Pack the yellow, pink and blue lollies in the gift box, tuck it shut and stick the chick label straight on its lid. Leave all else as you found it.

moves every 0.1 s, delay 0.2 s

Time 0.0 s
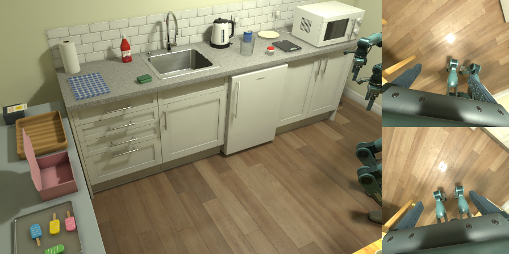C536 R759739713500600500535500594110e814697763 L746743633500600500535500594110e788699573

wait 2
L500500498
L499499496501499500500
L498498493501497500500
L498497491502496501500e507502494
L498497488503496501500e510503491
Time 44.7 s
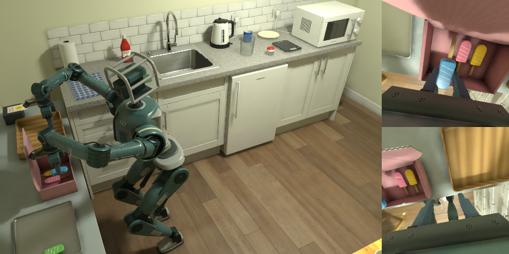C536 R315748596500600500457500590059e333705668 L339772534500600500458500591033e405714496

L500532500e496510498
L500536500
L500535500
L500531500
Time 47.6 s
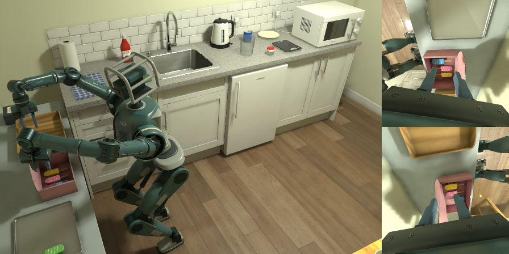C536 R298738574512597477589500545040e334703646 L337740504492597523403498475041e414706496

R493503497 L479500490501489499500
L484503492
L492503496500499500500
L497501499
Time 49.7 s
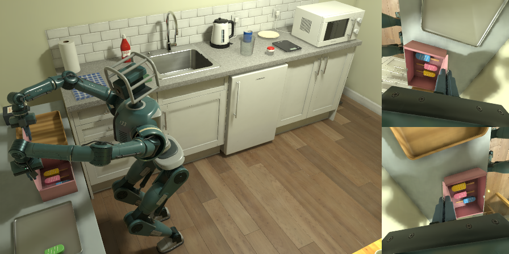C536 R296752570508597475595500531002e332705648 L327752504486597522415499447002e410710495

R510501500500532500500 L507500508501469501500
R510501499500532501500 L506500509501468501500
R510501498499532501500e512485503 L505500510501468501500
R510501497499532501500e511487500 L504501510501468501500e511491502
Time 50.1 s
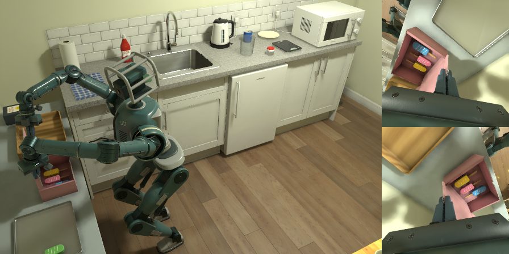C536 R300752570497596473600501493002e336700652 L329752506477596515440498420002e417706494

R510501496499532501500e509491497 L504501510501469501500e508493502
R510502495498533502500e510490494 L504501511502468502500e505495502
R510502495497534502500e511490492 L503502512502466503500e504492505
R510502494496534503500e514487489 L503503512502466504500e502491506
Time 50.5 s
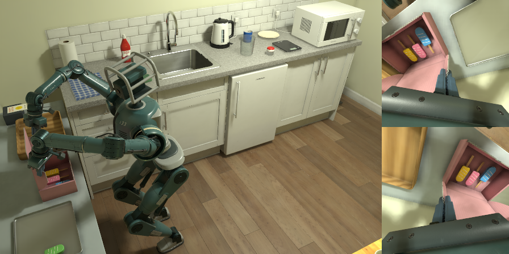C536 R305752569481595477582502443002e341693652 L332752510470595500490497401002e423701495

R510503495495533504500e514488487 L503503512502467506500e501492506
R509504496494528505500e511491491 L504504510502472507500
R509504497494522506500e508494494 L504505509502478508500e503495504
R509505500494515508500e505496500 L506506507500484509500e506501497
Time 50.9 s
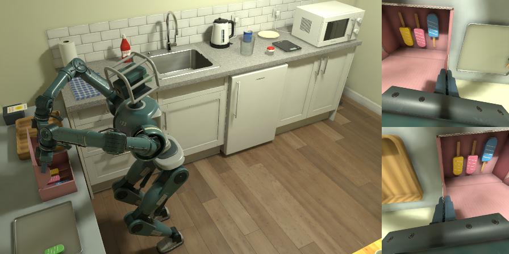C536 R309753567468593482550501414002e346689649 L333753515465592486533498406002e424697498

R509507502493510510500e504496504 L508507506499490511500e509502494
R510508503494506511500e504496505 L510508505498494511500e512504491
R509508504494504512500e503497504 L511509504498497511500e511507489
R509509505494502512500e501499504 L511510504497498512500e511508490
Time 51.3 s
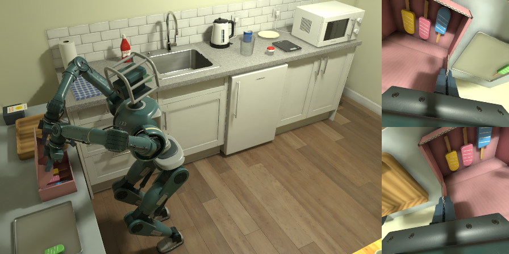C536 R313755567453586482529496404002e349687649 L335755518455585474554503416002e426696498

R508509505495501512500e499501502 L510511504497499511500e508510489
R507510505495501512500e497502498 L510511503497499511500e505513488
R506510504495501511500e500500494 L509511502497499510500e502512490
R506510504495501511500e504498490 L508512502497500510500e501509493
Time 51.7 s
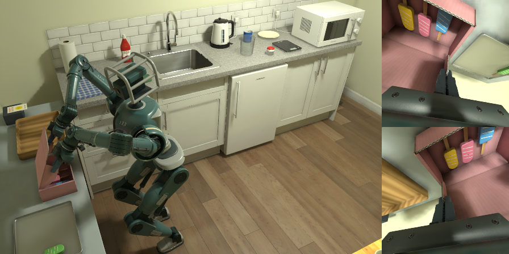C536 R317759568438574475528492404002e350686650 L339758520440573467555507417002e430698495

R505510504496502511500 L508512502497500510500
R504509503496502509500 L507511501498499508500
R502507502497501507500 L505509500499499506520e495512493
R501506502498501505500 L504507500500500504500
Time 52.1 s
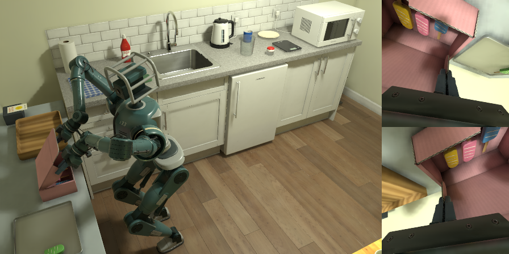C536 R321763570426560470530489405002e351686647 L342762522429559462553510416002e430702492

R501504501498501504500 L502505501500500503500
L500502501500500502500
L500501500
hold
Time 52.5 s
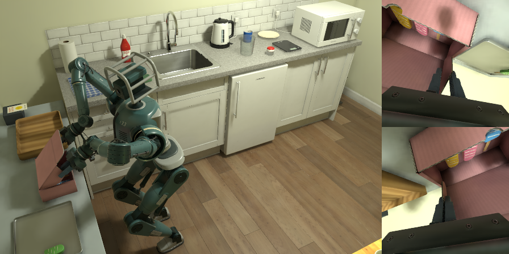C536 R322765570421552468530487406002e351686643 L344765522424552460552512416022e428705490

hold
L507496504501500497500
L516492508503500493500
L521489508506500491500
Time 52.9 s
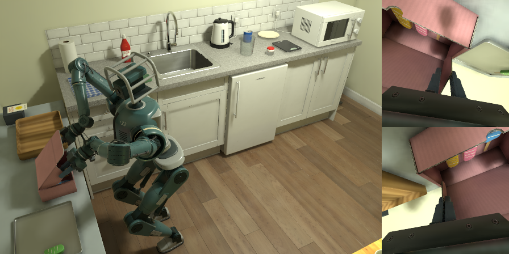C536 R322765571421552468530488405002e351686643 L344765522424551460552513416022e428706490

L522489506510500490500
L518493500515500491500e533507490
L513497492520499492504e536518485
L511499485526499491500
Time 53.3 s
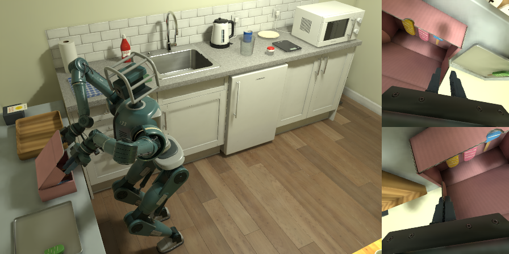C536 R322765571421552468530488405002e351686643 L352761525431563466554514417022e436704489

L512498482532499490506
L511496483535499491500
L510494485536499491500
L507492489537499492500
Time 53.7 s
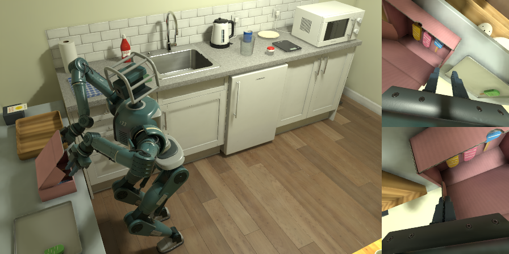C536 R322765571421552468530488405002e351686643 L358760520441580492559536428029e453716482

L504489495537499493504
L500486500537499495500
L497483504538498497500
L494481507538498498500
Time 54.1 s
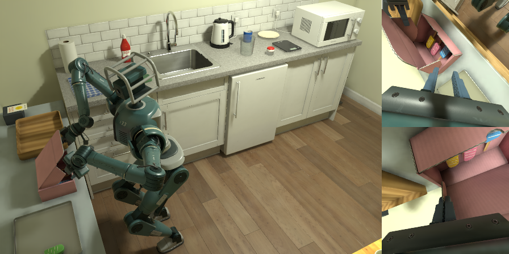C536 R322765571421552468530488405002e351686643 L361757515450578537565562457033e461729478

L492480508537498499500
L492482508533498499500e498505499
L494484507529498499503
L493486507524499499500
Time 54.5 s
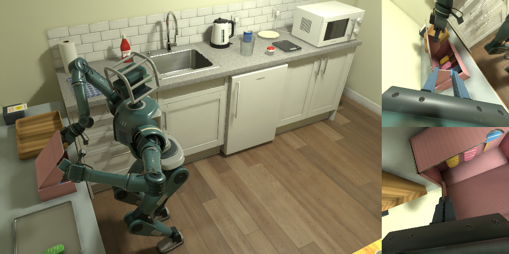C536 R322765571421552468530488405002e351686643 L359750518450548572568573498033e461735477

L492490509520499499500
L489494517514499500500
L486498522508499500464
L487501520504500500500
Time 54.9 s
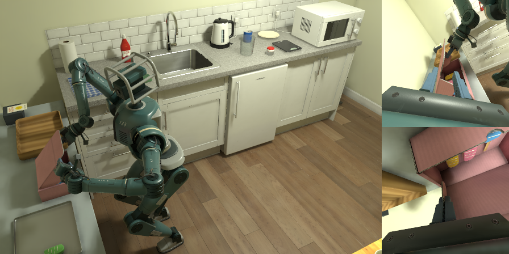C536 R322765571421552468530488405002e351686643 L355743522448517584568567528036e458737476

L492502514
L496501507
hold
L500500500
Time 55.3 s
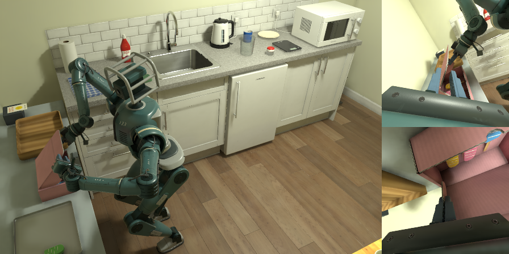C536 R322765571421552468530488405002e351686643 L351744529448513585568566532017e454736476

hold
hold
hold
R500500500500500500520
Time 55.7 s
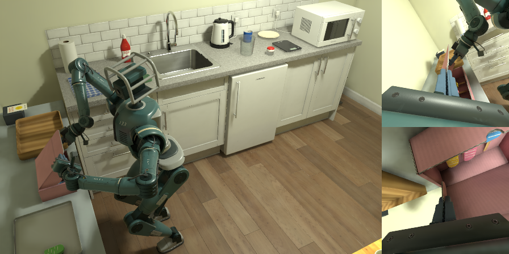C536 R322765571421552468530487406002e351687643 L350743530448513585568567531002e454736476

R501499500 L500500500
R508496503502500497500
R517492506503500493509
R521488510504498490500e509489522
R520488513506495489504e501495533 L500501500
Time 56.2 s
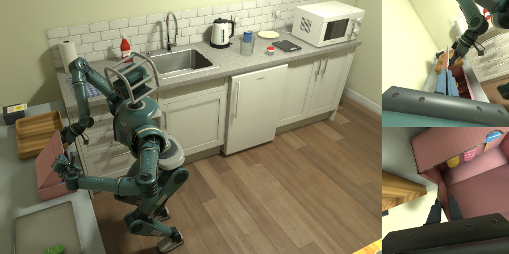C536 R323765571422553468530488405022e351686644 L350743530449513585568566531002e454736476

R511492517508489488500e490506545 L501502500498499504500
R500498519510482487507e485516555 L502503501496500508500
R493499521510477486500e482526561 L503505501495500512500
R492498523511474486511e474542560 L505506501493499515500
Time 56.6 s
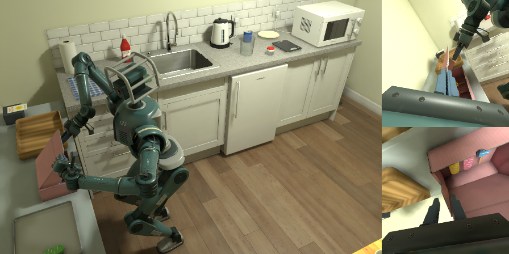C536 R330760577434568468536492407028e351685658 L350743530448513585566568530002e454736476

R492496521512471485500e475545548 L505508501491499520500
R493494517513469485515 L505510502489500525500
R496489509512469487500 L505511501487500528500
R498486502511470488517 L504511501487499529500
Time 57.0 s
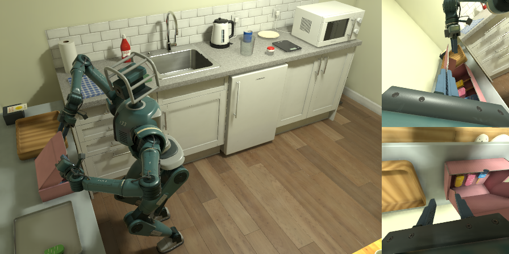C536 R327759586464585461567495426046e342700682 L352746531445510583549584523002e458739476

R499485496511471490500 L503511501487499529500
R500484492510472491516 L502512500486500529500
R501484489508474492500 L501512500486500529500
R501484487508475492513 L500512500487499529500
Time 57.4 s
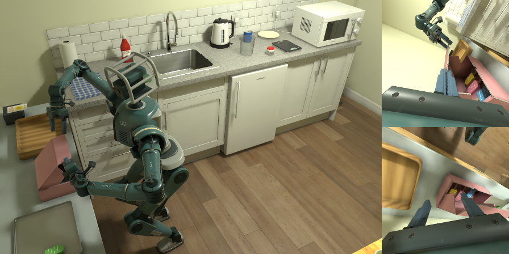C536 R326752588500595470593489465076e335707677 L354751532443501582505600503002e460745476

R502486485508477493500 L499511499487499529500
R503488483507478493506 L497511498487500528500
R504492482506480494500 L497510498488500526500e490503498
R506496479506483494500 L497508499489500523500e492503499
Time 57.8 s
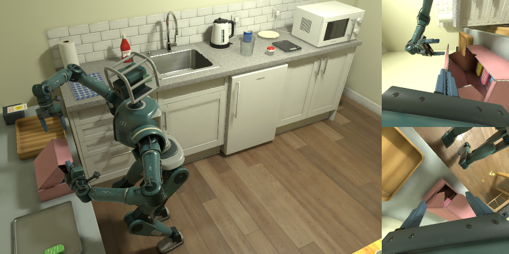C536 R326746583518597483598481495093e332706665 L354756532444494582469594486002e459748476

R508498477506485495500e504500457 L498506499491499518500e493504499
R509500476505487496503e505501458 L498504499494499513500
R510502477504489496500e505503461 L500502500498500506500
R510505477504490496500 L501500500501500498500
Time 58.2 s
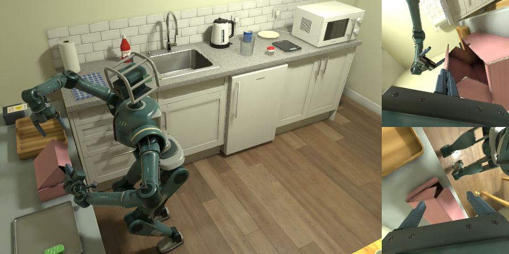C536 R329744574530595499594471519098e332707646 L353759531447489584441576473002e456750475

R509506479504491497500 L504499501504500491500
R509506479503492497500 L506498502507500487500
R507508482502494497500 L506498503508501483500
R505510487502495498500 L506497503509501481500
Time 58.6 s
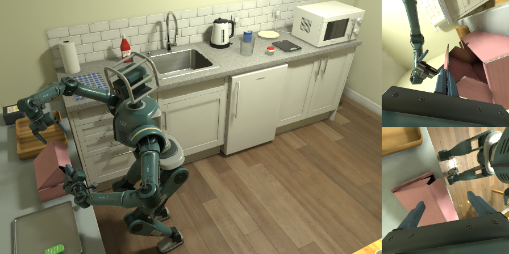C536 R333745564535593510588464532101e335709630 L353760531446489584442577473002e456749475

R503512491502497499500 L506497503510500480500
R502513493501498500500 L506497503510500479500
R501512495500498500500 L505497502509501481500
R501511497 L504497502509501483500
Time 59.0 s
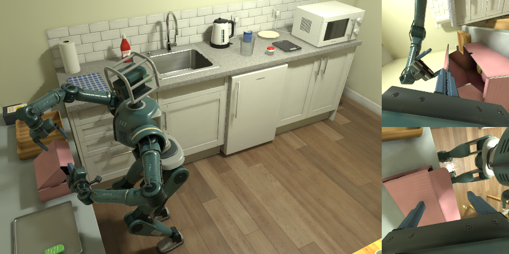C536 R336749558537592516584460537101e338713620 L356758533444493582466593484002e460748476

R500510499 L503498501507500486500
R500509500 L502498501505500490540
R500506500 L501499500503501494540
L501499500501500498539
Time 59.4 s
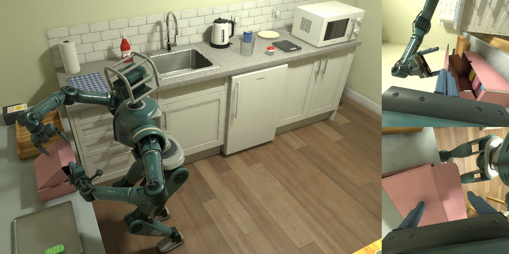C536 R336755557537592517583460538101e337716619 L357757533443499582493600496002e463747477

hold
L500500500500500500500
hold
hold
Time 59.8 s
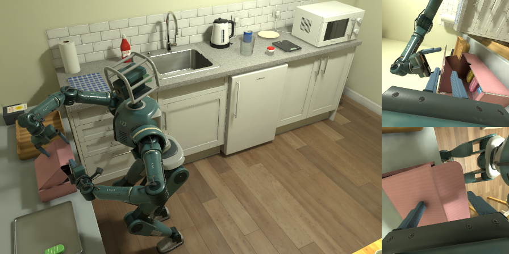C536 R336756556536592517583460538101e337716619 L358757533443499582496600498037e463746477

R500500500
hold
hold
L505500492
L510500484500500500497
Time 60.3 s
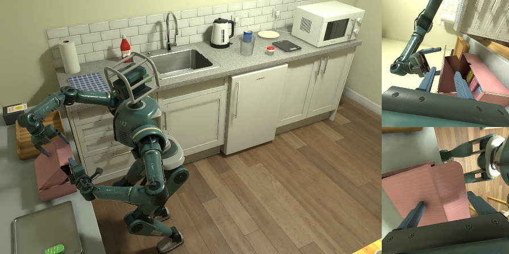C536 R336756556536592516583460538101e337716619 L358757533443499582496600498044e463746477

L513499476499501499500
L509498472496501497489
L493497473490502493500
L475496476484504489484e468485494
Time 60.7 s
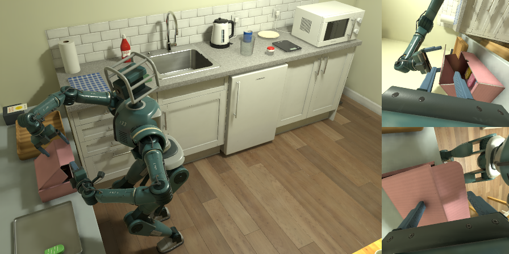C536 R336756556536592516583460538101e337716619 L362757525443501582498600497037e468747478

L463494476479505486500e451476493
L459493475476505484486e442467498
L457495477476505483500
L455497482477505484492
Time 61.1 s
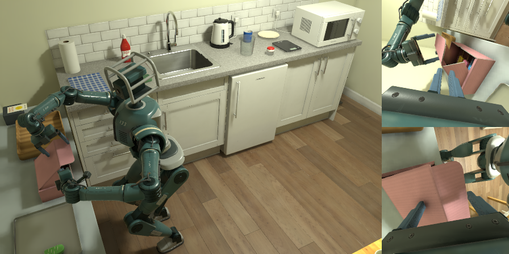C536 R336756556536592516583460538101e337716619 L349755512453537580517593467008e450737476

L454502495479504486500
L453507509482503488500
L456511520485503490500
L458514527488503492500
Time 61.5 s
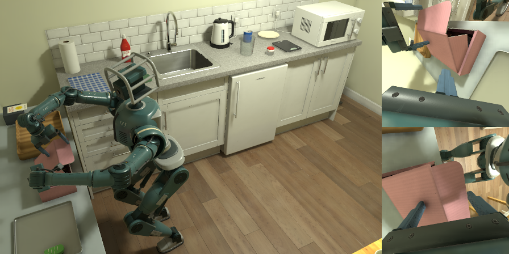C536 R336756556536592516583460539101e337716619 L332754508468566567531575441000e428727480

L460515531490502493500
L463515533491502494500
L468515537494501496500
L473516540497500498500
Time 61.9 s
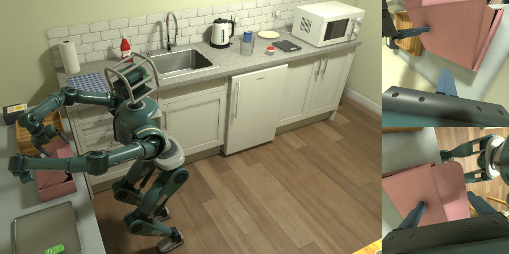C536 R336756556536592516583460539101e337716619 L312760521481582554538557427000e398722498

L480520536e481504519
L486524528
L493522515
R500500500501500499500 L497517505
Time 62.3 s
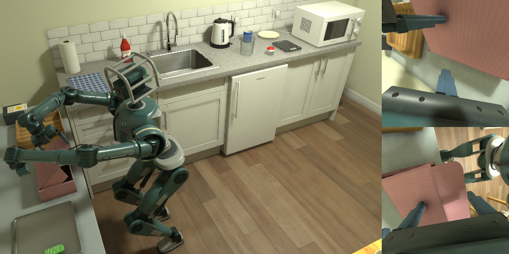C536 R336756556536592516583460539101e337716619 L303769536482584552539554425000e388724508

L500509500
hold
hold
hold
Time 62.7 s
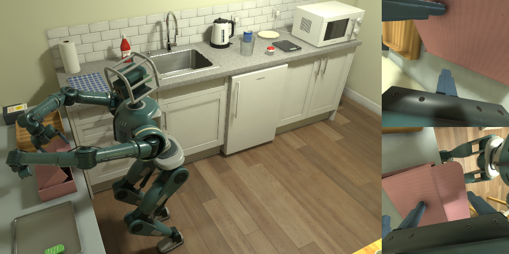C536 R336756556537591517583459538101e337716619 L302774538482583552538555426000e387727507

R499503499500499500500 L500506499
R498506498 L500513498500499500500
R497508497500499500500 L500519497
R497508498500499501500 L502522498500499500500
R498506499499499502500 L504519500
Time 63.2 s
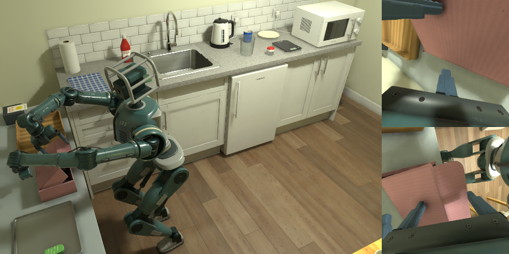C536 R336756556537591517583460539101e337717618 L302776537482583552539555426000e388728507

R499504499498499502497 L506513501500499500500
R500503500498500504500 L506507503
R500503500497500506496 L506503503
R499503500496500507500 L504501502
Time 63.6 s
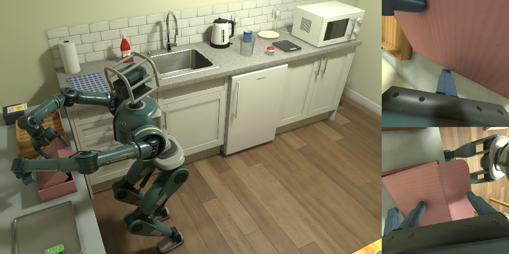C536 R335759555533593516583463541098e336716619 L304784537481583552540555426000e390730503

R499503499496500508496
R498504499496500509500
R498504499496500509495e501489511
R497504499496500509500
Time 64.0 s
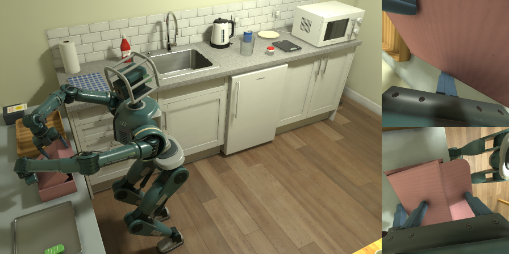C536 R335760555524596512587473542090e336714623 L305785538481583552540555426000e391730502

R497504499496500510494
R496504499496500510500
R496504498495500509494
R496504498495500509500
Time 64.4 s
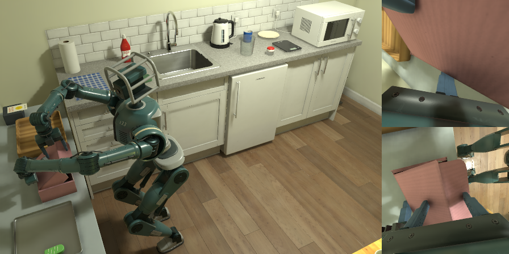C536 R334761555511599505589488544080e336710627 L305785538481583552540555426000e391730502

R495505498496500510494
R496506499496501510500
R496505499495501510495
R496506499495500510500
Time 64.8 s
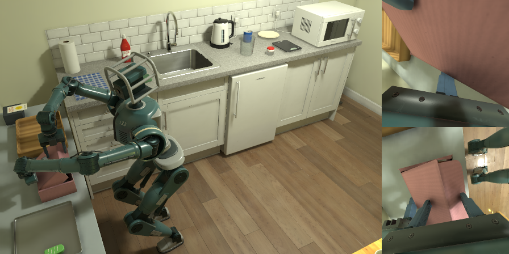C536 R333763554497600499590503544069e336707630 L305785538480583551540555426000e391730502

R496506499496500510495
R497506499496500510500
R498506500496500509500
R498506500496500508500
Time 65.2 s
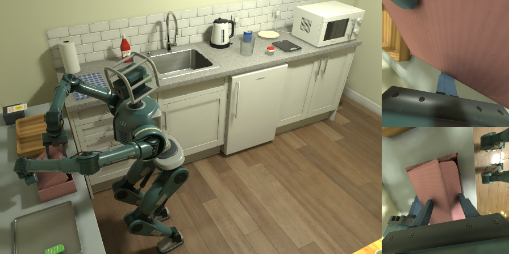C536 R332765554482598491588520543060e337704634 L305785538480583551540555426000e391730502

R498506500497500507500
R498506500498500506500
R498505500498501505497
R499504500499501504500
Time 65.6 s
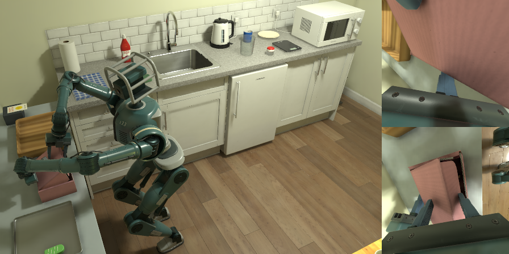C536 R332767554473595486585531542060e338702635 L305785538480583551540555426000e391730502

R499503500499500503500
hold
hold
hold
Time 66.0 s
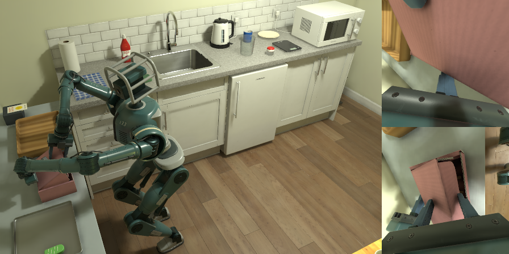C536 R332768554468593484584536541057e338701636 L305785538480583552540555426000e391730502

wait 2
R498501500500501502500
R498503500
R498504500499500502500
R499505500
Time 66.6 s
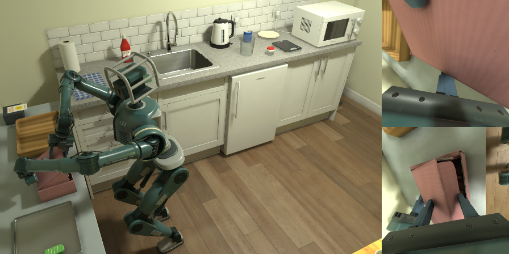C536 R332768554467593484583537541057e338701636 L305785538480583551540555426000e391730502

R500505501
R500505501501501499500
R500505501502501497500
R501506501503500495497
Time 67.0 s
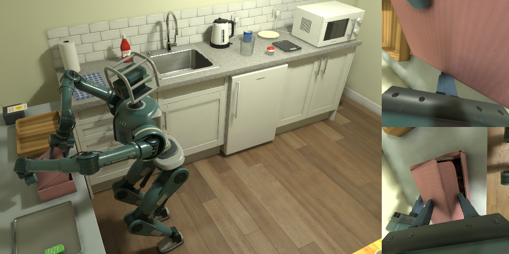C536 R333769554465592482583539540058e338701636 L305785538480583552540555426000e391730502

R501506501503500494500e498504497
R501505501504500492504
R502505502505500490500
R504506502506501489512 L500499500
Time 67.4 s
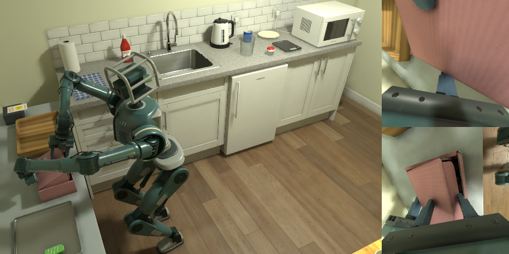C536 R333770554472595485585532542056e338702635 L305785538480583551540555426000e391730502

R505506503506501488500 L499491497
R506505503506500488517 L498481492
R505505503505500489500 L501468487
R504505502504500490500 L505459484499502500500
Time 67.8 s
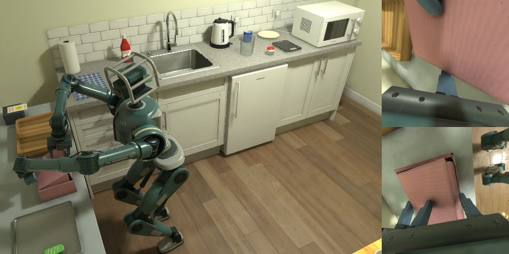C536 R335772555486599493589515543069e336706634 L305782537481583552540555426000e391729502

R504505502504500491500 L510460478497506503500
R504505501504500492503 L514467474495511505500
R503505501504500493500 L517478472494514506500
R502506501503500493500 L518488472492517507500e512491492
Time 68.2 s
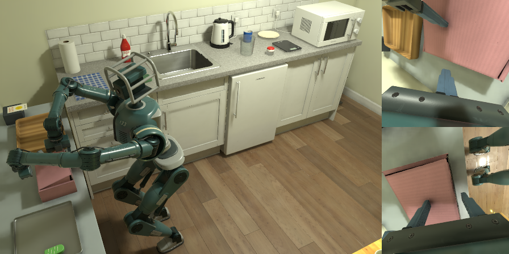C536 R337773556499600499590501544076e334710632 L308766529481584550534553423000e393723502

R502506501503500494500 L522492466490522510500e517491488
R502505501503500494500 L526491461488526512500
R502505501503500495500 L530492462487529514500
R501505500502500496500 L532493468486531514500
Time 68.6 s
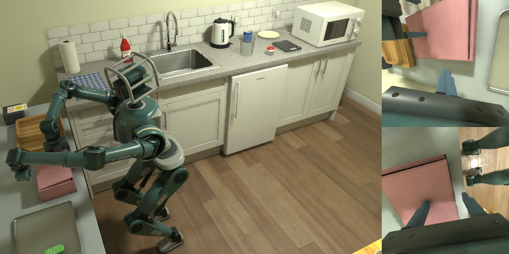C536 R337775556507600503590492544077e333713630 L317760515484589544503545411000e399719498

R501504500502500496500 L536495475485532514500
R501504500502500496500 L536497484485532514500
L537499492485532514500
R501503500501500498500 L538500498486531514500
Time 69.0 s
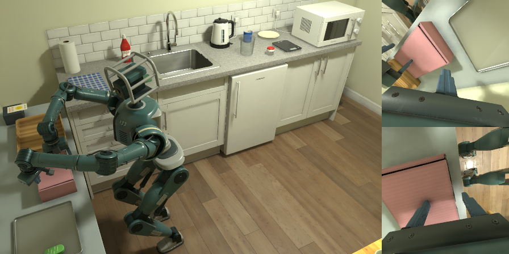C536 R337776556513599506589486543076e332715629 L332757502483593532454521414000e413717489

L536500501488529513500e542504486
L530501502489524510500
L520501502492516507500
L512500501496510504500
